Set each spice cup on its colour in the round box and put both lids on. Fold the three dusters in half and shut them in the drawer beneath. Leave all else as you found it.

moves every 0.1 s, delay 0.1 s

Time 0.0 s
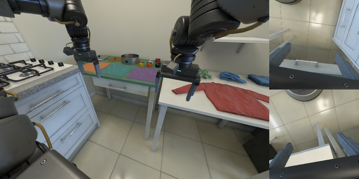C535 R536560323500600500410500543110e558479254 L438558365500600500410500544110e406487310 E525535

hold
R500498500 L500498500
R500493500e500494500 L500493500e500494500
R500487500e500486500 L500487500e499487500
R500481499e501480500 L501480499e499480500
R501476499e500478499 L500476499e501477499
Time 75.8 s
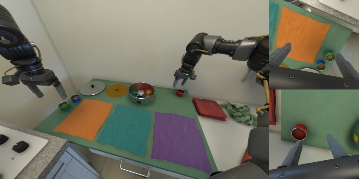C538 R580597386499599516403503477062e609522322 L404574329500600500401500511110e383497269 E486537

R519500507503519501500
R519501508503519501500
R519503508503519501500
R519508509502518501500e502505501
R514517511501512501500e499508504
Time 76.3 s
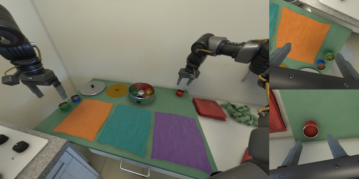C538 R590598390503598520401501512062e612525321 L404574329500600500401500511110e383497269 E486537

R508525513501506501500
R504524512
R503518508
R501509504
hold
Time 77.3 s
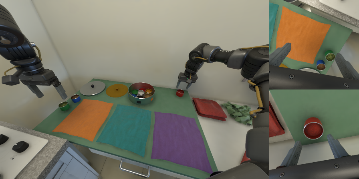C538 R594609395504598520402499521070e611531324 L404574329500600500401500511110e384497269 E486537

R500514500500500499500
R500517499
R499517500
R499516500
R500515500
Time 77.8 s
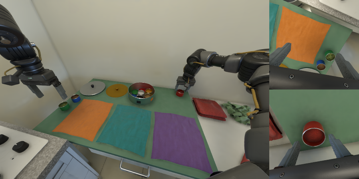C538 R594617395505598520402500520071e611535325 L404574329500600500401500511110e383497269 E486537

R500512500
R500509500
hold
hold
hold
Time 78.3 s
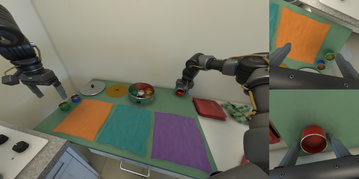C538 R594622395504598520402500521071e612538326 L404574329500600500401500511110e383497269 E486537

hold
R500500500500500500497
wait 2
R500500500500500500497
hold
R500500499500500500497
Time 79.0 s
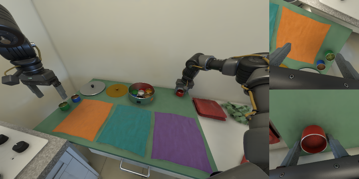C538 R594622395504598520402500521065e612538326 L404574329500600500401500511110e383497269 E486537

hold
R500499500500500500497
hold
R500500500500500500497
hold
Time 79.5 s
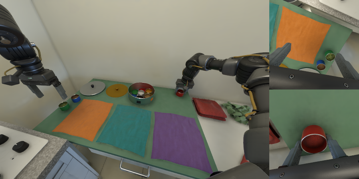C538 R594622395504598520402500521056e612538326 L404574329500600500401500511110e383497269 E486537

R500500500500500500497
hold
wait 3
R500495500
R500489499
R500481499
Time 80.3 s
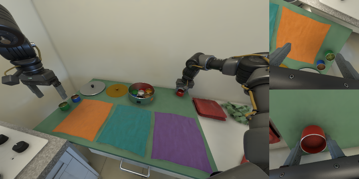C538 R594621395504598520402500521055e612538326 L404574329500600500401500511110e383497269 E486537

R499475500
R499469500
R498465500
R495466500
R489468502
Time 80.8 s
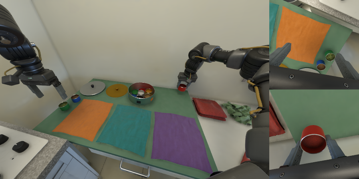C538 R593606395504598521402500520055e611532324 L404574329500600500401500511110e383497269 E486537

R480476503e483483504
R471484504
R466492505
R465498505
R465501505
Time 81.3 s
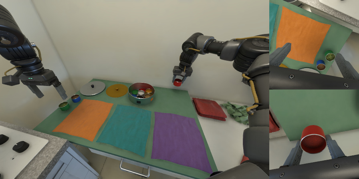C538 R580597397505598520402500521055e602525327 L404574329500600500401500511110e384497269 E486537

R465500505
R465500505
R464500505
R465500505
R465500504e472497507
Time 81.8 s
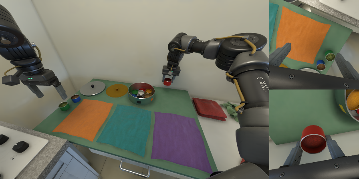C538 R560598400505598520402500521055e586525334 L404574329500600500401500511110e384497269 E486537

R465499505
R465498505
R465500505
R466500505
R465500505
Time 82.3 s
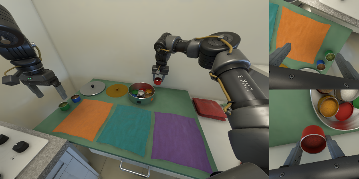C538 R543598403505598520402500521055e574525337 L404574329500600500401500511110e384497269 E486537

R465499505
R464500504
R465500504
R466501505
R467504505
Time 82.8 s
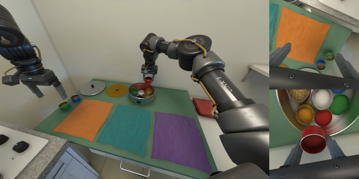C538 R525598405504598520402500521055e554528338 L404574329500600500401500511110e384497269 E486537

R477513504
R488519502
R497520501
R500514500e506503502
R501507500
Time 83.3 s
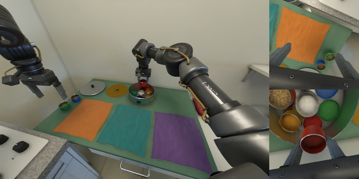C538 R517605407505598520402500521055e542534339 L404574329500600500401500511110e383497269 E486537

hold
hold
hold
R500503500
R500508500
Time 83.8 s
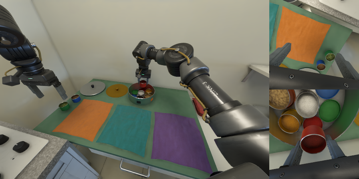C538 R517607407504598520402500521055e543534339 L404574329500600500401500511110e383497269 E486537

R500513500
R500516501
R501519501500499500500
R501519501
R501514500
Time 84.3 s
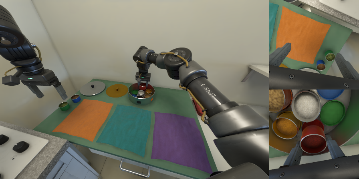C538 R517616407504598520402500520055e544540340 L404574329500600500401500511110e383497269 E486537

R500510500
hold
hold
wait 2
R501501500
R501502500
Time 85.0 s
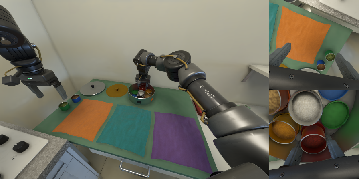C538 R517618407504598520402500520055e545541341 L404574329500600500401500511110e383497269 E486537

R500503500
R500503500
R500503499
R500503499
R500503500
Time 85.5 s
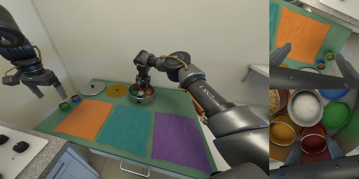C538 R517620407504598520402500520055e545542341 L404574329500600500401500511110e383497269 E486537

R500503500
R500503500
R500502500
R501502500501501500500
R501503500
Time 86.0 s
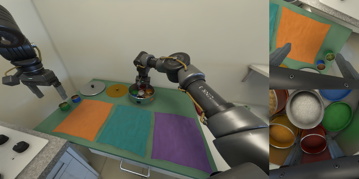C538 R517621407504598520402500520055e545543341 L404574329500600500401500511110e383497269 E486537

R500504499
R500500500
hold
hold
hold
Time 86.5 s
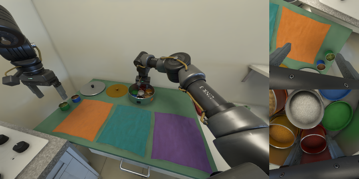C538 R517621408504598521402500521055e545543341 L404574329500600500401500511110e383497269 E486537

hold
hold
R500500499499500500506
hold
R500500499500500500500
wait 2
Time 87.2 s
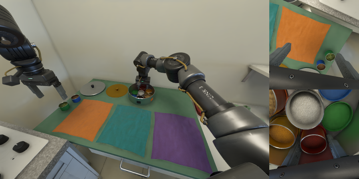C538 R517622407504598521402500521061e545543341 L404574329500600500401500511110e383497269 E486537

hold
hold
R500493500
R500486500
R500476500
R500469500
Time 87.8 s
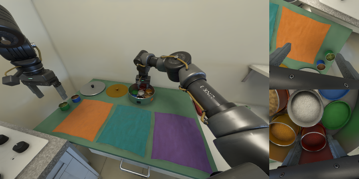C538 R517619407504598521402500521061e545542341 L404574329500600500401500511110e383497269 E486537

R500461500
R501458498500498500500
R504464492499492500500
R508475486499486499500
R511486482498483499500e534476496
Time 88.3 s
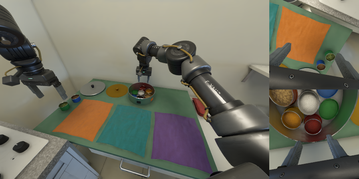C538 R518600406503598521401500516061e545531338 L404574329500600500401500511110e384497269 E486537

R511494480498482499500e534478495
R511498479498481499500e533483495
R510499479497481499500
R510498479497481500500
R510498479498482500500
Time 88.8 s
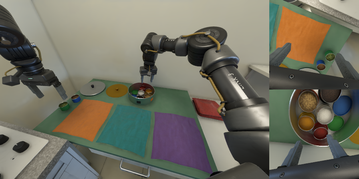C538 R523596396499598518401502483061e562521336 L404574329500600500401500511110e383497269 E486537

R511498480498482499500
R510497480497481499500
R510497479497481499500
R510498479498481499500
R511498480498481499500e519492492
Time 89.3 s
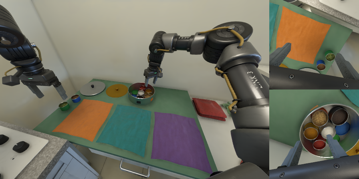C538 R528595385495599513413502451061e575518333 L404574329500600500401500511110e383497269 E486537

R511498480498482499500e517492492
R510498480498482499500e517493492
R510499480498481500500
R510499480498481500500
R510499481498481500500
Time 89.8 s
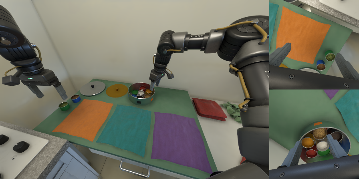C538 R533594375492599508435501424061e585515329 L404574329500600500401500511110e383497269 E486537

R510499481499481500500
R509499482499481500500
R509499482499481501500
R509499482499482501500
R509499482499482501500e514496491
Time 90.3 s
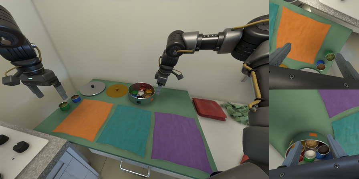C538 R538594365490599503465499407061e594514325 L404574329500600500401500511110e383497269 E486537

R508500483500481501500
R508500483500481501500
R509500483500481501500
R509500483499482501500
R509500483499482501500
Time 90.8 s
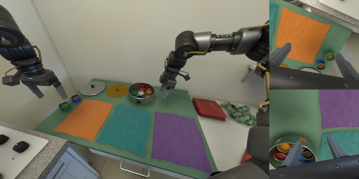C538 R543594355488599499502499400061e603513320 L404574329500600500401500511110e383497269 E486537

R509499483500481501500
R509499483500481501500
R509500483500481501500
R509500483499481501500
R509500483499482501500
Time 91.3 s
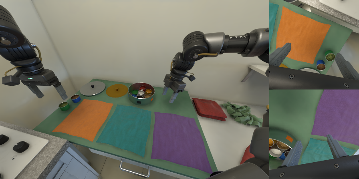C538 R547594347487599494532499405061e608514317 L404574329500600500401500511110e383497269 E486537

R509500483500482501500
R509500483500481501500
R509499483499481501500
R508499484499483501500
R507500486500486501500
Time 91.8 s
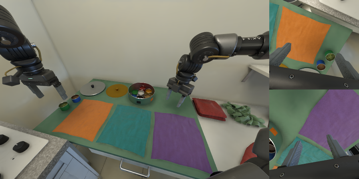C538 R552594338488599489562499422061e613514314 L404574329500600500401500511110e383497269 E486537

R506500490500489501500
R504500493500492501500
hold
hold
hold
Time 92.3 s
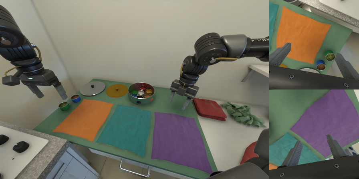C538 R555594333488598487575501434061e617515311 L404574329500600500401500511110e383497269 E486537

R500498500 L500498500
R500491500e498489500 L500491500e500491500
R500482500e498480500 L500482500e500482500
R500476499e499475500 L500475499e500476500
R500474499e500476499 L500474499e501476499
R500475500e499477499 L500475500e501477499
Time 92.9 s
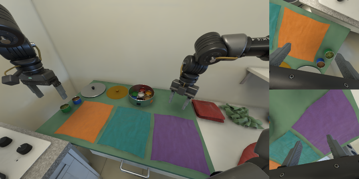C538 R555593333488598487575500434061e616514311 L404574329500600500401500511110e384497269 E486537

R500479500e499479501 L500480500e500480500
R500488500e500484502 L500488500e498485501
R500496500e500494502
hold
hold
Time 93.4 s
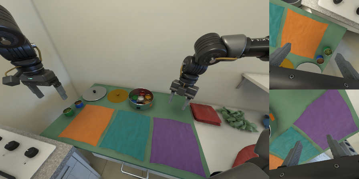C538 R555594333488598487575500434061e616515311 L404574329500600500401500511110e383497270 E486537

hold
hold
B504500500
B517500500
B533500500
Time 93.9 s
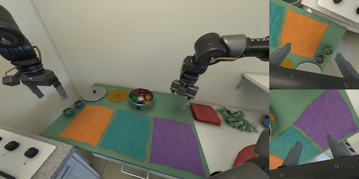C537 R555594333488598487575501434061e616515312 L404574329500600500401500511110e383497270 E486537

B544500500
B547500500
B541500500
B528500500
B511500498
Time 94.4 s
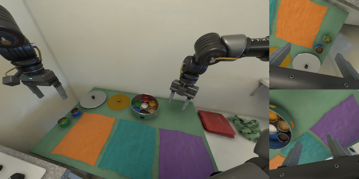C538 R555594332488598486575500434061e617515308 L404575328500600499401501511110e384497266 E486537

B501500488
B498500472
R502500499500500500500 L502499500 B499500454
B500500441
R502502502 L503501504 B501500433
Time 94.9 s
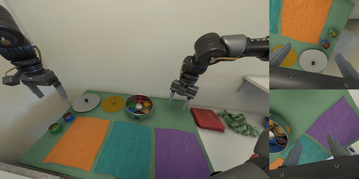C537 R555594333489598487575500434061e615515314 L404574329501600500401501511110e383497267 E486537

R502500499 B501500432
B500500435
B499500441
B499500454
L498500500 B500500470
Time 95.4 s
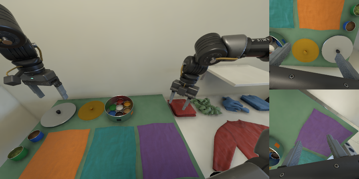C538 R555594333488598487575500434061e615515313 L404574329500600500401500511110e382497268 E486537

R498499501 L498500499 B501500488
R497499501 L497500499
L497501499
hold
hold
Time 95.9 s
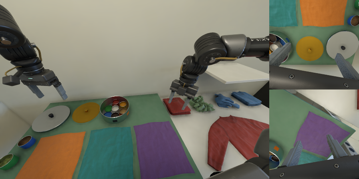C538 R555594333488598487575500434061e617515311 L404574329500600500401500511110e384497269 E486537

hold
hold
hold
hold
L495503498500502500461
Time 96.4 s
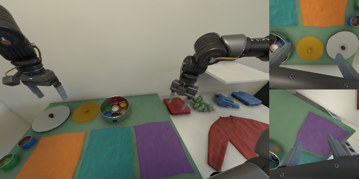C538 R555594333488598487575500434061e617515311 L404574329500600500401500511110e383497269 E486537

L491507496500504500500
L483512493500507500500
L477516491500510500500
L472520488500512500500
L469522487500513500500
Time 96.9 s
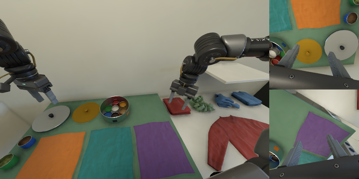C538 R555594333488598487575500434061e616515311 L396580326500600500403500523071e378500267 E486537

L468523487500513500500
L468523487500513500500e481511487
L468523487500514500500e481512487
L468522487500514500500e478519487
L467523487500513500500
